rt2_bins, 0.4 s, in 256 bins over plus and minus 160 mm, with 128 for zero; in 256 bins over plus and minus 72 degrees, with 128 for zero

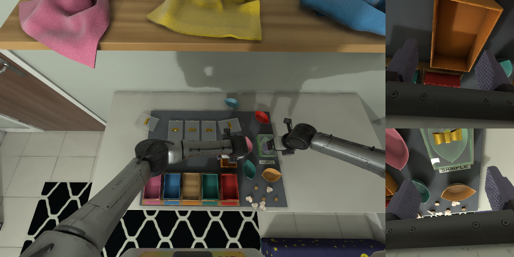R 388 -395 132, 0 0 -100, 0 -100 0, 94. L 363 -177 74, -1 1 -100, -1 -100 -1, 84. Base. Head 0 69. Camera 216 0 823, 36 0 -93, 0 -100 0

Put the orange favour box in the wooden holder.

0 128 128 128 128 128 128 0 132 121 123 128 128 128 28 128 128 128 128 128
